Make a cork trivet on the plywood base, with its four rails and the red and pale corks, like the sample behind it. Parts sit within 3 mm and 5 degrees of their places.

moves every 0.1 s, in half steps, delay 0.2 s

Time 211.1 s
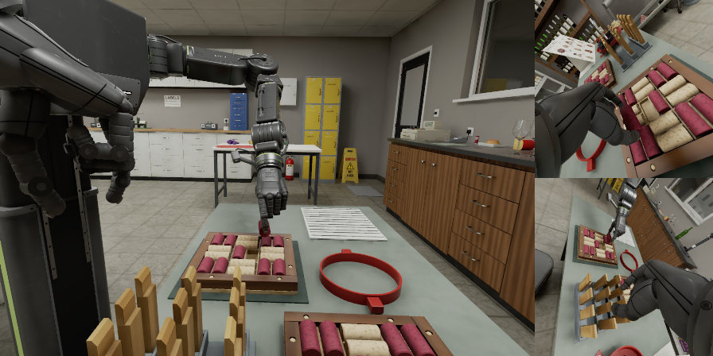C512 R465517304500600500564500576016t512520604i513560605m505536562r491534555l482532550e379464281 L497558388500600500498500600029t513489604i512433605m505462553r491464547l482465543e495469469

hold
hold
hold
L498500501
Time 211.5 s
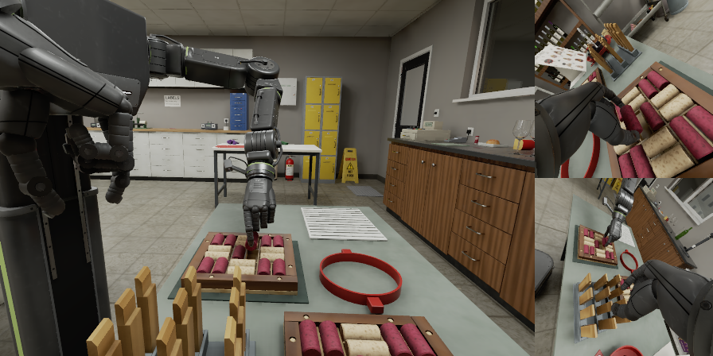C512 R465517304500600500564500576016t512520604i513560605m505536562r491534555l482532550e379464281 L493561385500600500503500600029t513489604i512433605m505462553r491464547l482465543e495472467

hold
hold
L499512503t500485498i502515498
L498524504
L498528504t500486498i502514498
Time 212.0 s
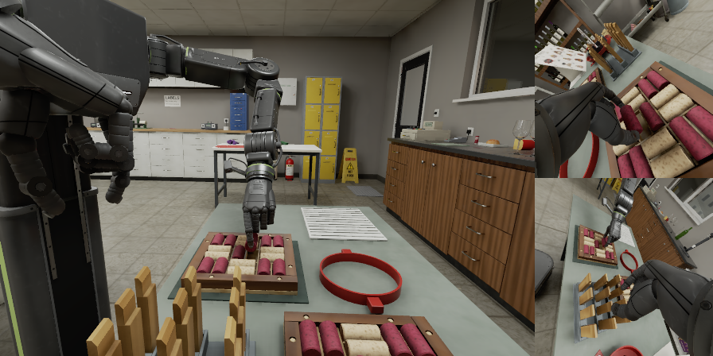C512 R465517304500600500564500576016t512520604i513560605m505536562r491534555l482532550e379464281 L493562384500600500503500600029t513489604i512433605m505462553r491464547l482465543e495473466

L498524501t500490499i501510499
L498516501t500496500i500503500
Lt500501500i499500500
Li500499500
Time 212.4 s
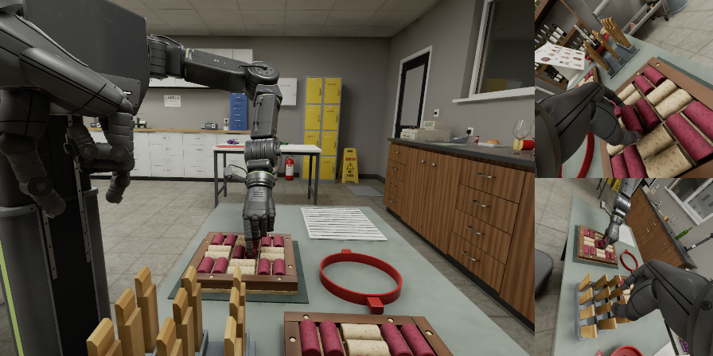C512 R465517304500600500564500576016t512520604i513560605m505536562r491534555l482532550e379464281 L493566384500600500503500600030t512490604i513432605m505462553r491464547l482465543e494476465

Lt500502500i500498500
Lt500502500i500498500
Lt501504500i500497500
Lm500501503r500500501l500501502
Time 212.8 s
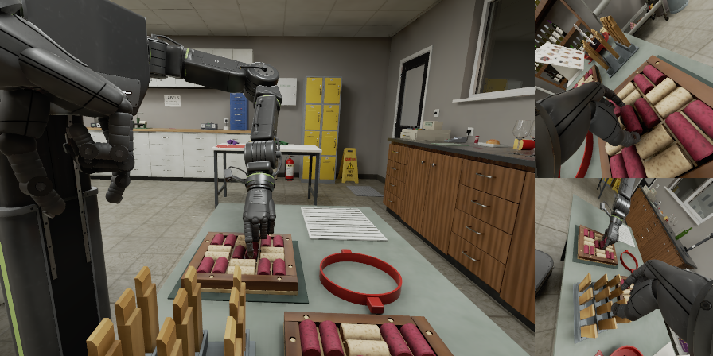C512 R465517304500600500564500576016t512520604i513560605m505536562r491534555l482532550e379464281 L494567384500600500503500600033t512492604i513430605m505462553r491464547l482465543e494476465

Lt500502500m500500505r500503503l500501503
Lm500500506r500501505l501502503
L497494502m500500505r500501503l501501504
L497476502t500499500m500500504r500500502l500500503
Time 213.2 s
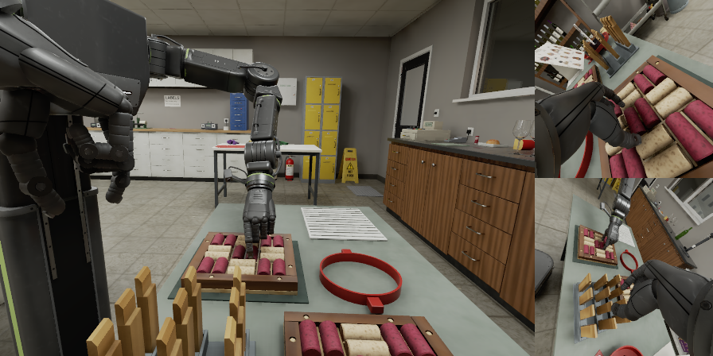C512 R465517304500600500564500576016t512520604i513560605m505536562r491534555l482532550e379464281 L494567384500600500503500600037t513495604i513428605m505463557r492466550l482466545e494476465

L500452504m500500503r500500502
L511420512l500500501e503448526
L524400523r500500502l501501502e500436544
L549402541r500500502l500500501
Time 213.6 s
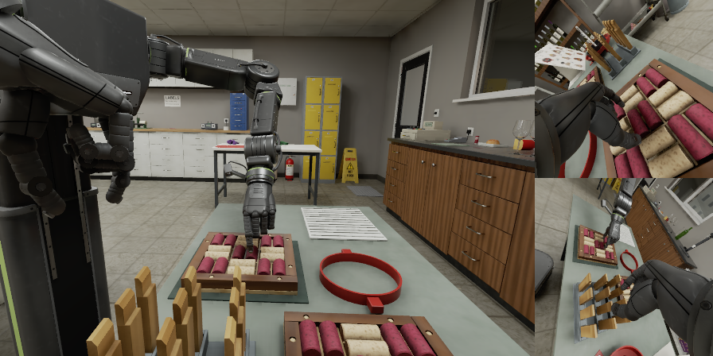C512 R465517304500600500564499576016t512520604i513560605m505536562r491534555l482532550e379464281 L495558385500600500502500600036t513494604i513428605m505463562r492466553l482467549e495472467

L569418557l500500501
L578442564r500500501
L572460558
L552476544
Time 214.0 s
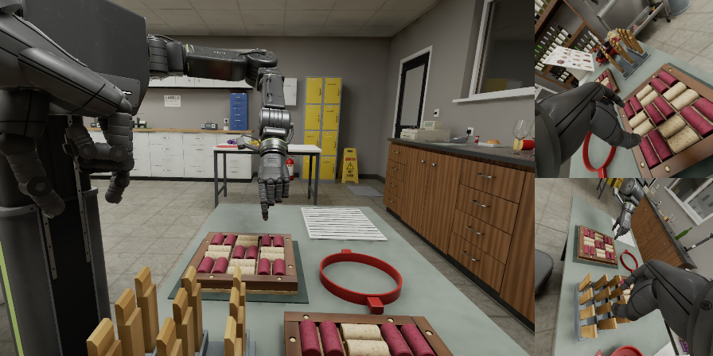C512 R465517304500600500564499576016t512520604i513560605m505536562r491534555l482532550e379464281 L504546392500600500502500600036t513494604i513428605m505463562r492466555l482467550e493464477

L532486528
L515492514
hold
hold
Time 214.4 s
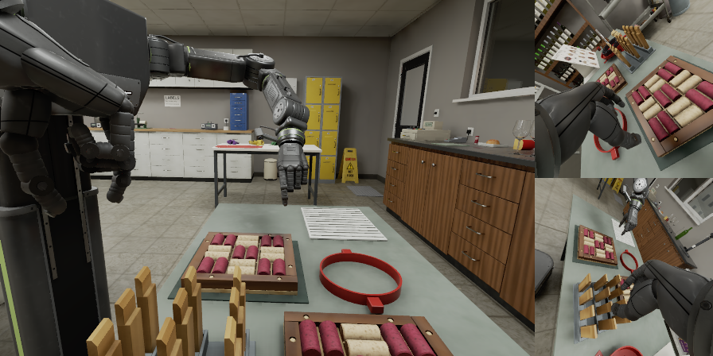C512 R465517304500600500564500576016t512520604i513560605m505536562r491534555l482532550e379464281 L511543398500600500502500600036t513494604i513428605m505463562r492466555l482467550e492465483

hold
hold
hold
hold
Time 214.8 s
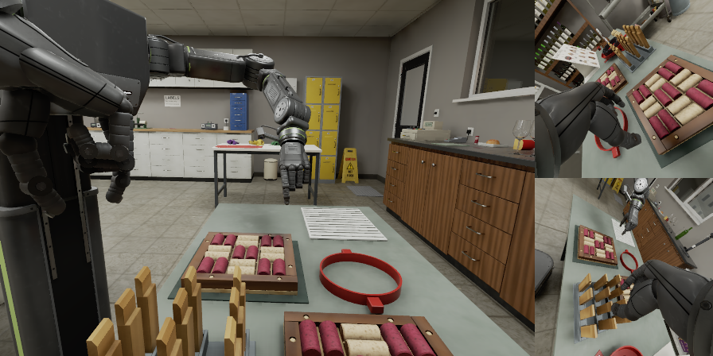C512 R465517304500600500564500576016t512520604i513560605m505536562r491534555l482532550e379464281 L511543398500600500502500600036t513494604i513428605m505463562r492466555l482467550e491465483

hold
hold
hold
hold
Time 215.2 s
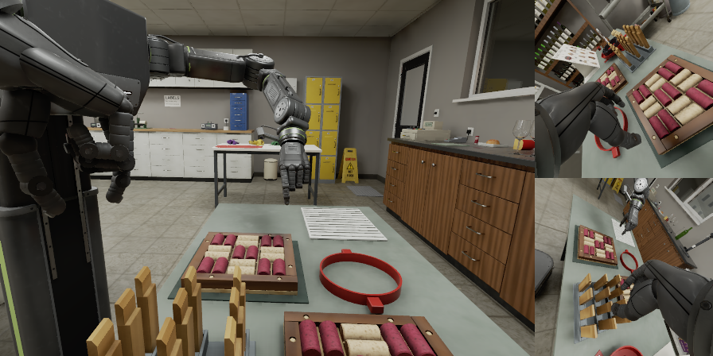C512 R465517304500600500564500576016t512520604i513560605m505536562r491534555l482532550e379464281 L511543398500600500502500600036t513494604i513428605m505463562r492466555l482467550e492465483

done
